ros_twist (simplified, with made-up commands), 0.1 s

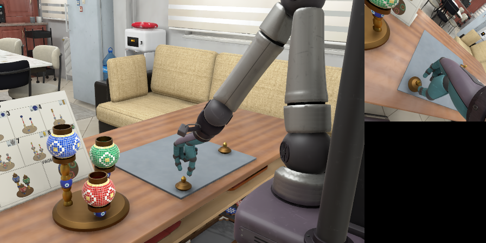R 434 -17 74, 0 0 -100, 99 -15 0, 15, tips 15 25 124, 16 68 125, 6 43 75, -10 40 66, -21 39 60. Base. Camera -220 772 566, 61 -73 -31, -76 -65 2

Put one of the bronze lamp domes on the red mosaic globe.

twist: {linear: {x: 0.005, y: -0.005, z: -0.084}, angular: {x: 0.00, y: 0.00, z: 0.00}}
gripper: {position: 0.016}
thumb: {thumb_x: 0.000, thumb_y: 0.000, thumb_z: 0.000}
index: {index_x: 0.000, index_y: 0.000, index_z: 0.000}
middle: {middle_x: 0.000, middle_y: 0.000, middle_z: 0.000}
ring: {ring_x: 0.000, ring_y: 0.000, ring_z: 0.000}
little: {little_x: 0.000, little_y: 0.000, little_z: 0.000}
cmd_vel: {linear: {x: 0.000, y: 0.000}, angular: {z: 0.00}}
